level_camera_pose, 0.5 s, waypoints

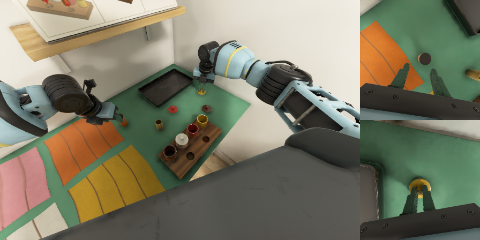R 124 457 543, 0 100 0, 94 0 -35, 13. L -274 400 289, 2 95 31, 100 0 -5, 49. Base. Head -19 54. Camera 481, 0 81 58, 100 0 0
R531614386500600500594500465013 L431600322502595531600500495049 B500500500 E500500

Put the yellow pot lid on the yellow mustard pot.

R531608384500600501594500465008
